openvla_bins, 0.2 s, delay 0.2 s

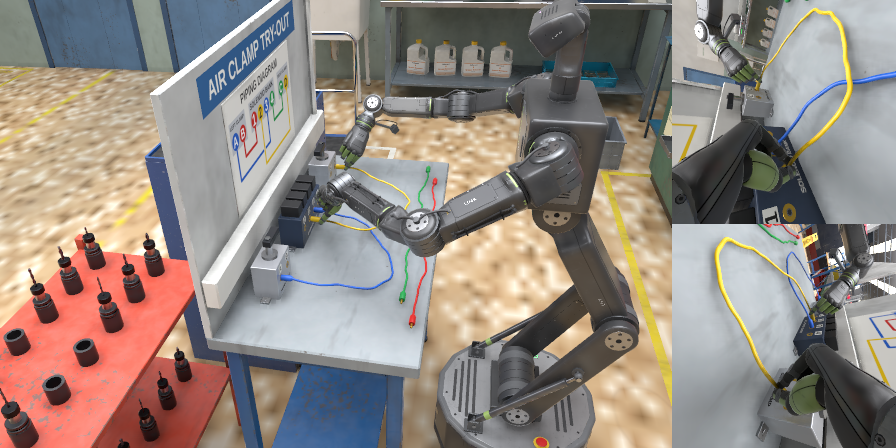R 36 -198 1990, -47 70 54, -12 56 -82, 0, tips 16 37 125, 17 50 125, 6 44 64, -10 41 57, -21 40 52. L -39 -17 1722, -48 66 59, -24 55 -80, 0, tips 17 -36 125, 17 -53 126, 6 -43 65, -10 -41 58, -22 -40 53. Base. Camera 996, -4 -83 -55

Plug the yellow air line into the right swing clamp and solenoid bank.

126 127 129 129 128 129 1 128 128 128 128 128 128 128 128 128 128 129 127 128 128 128 125 128 127 128 126 129 1 128 128 128 128 128 128 128 127 128 128 127 127 128 127 127 128 128 128
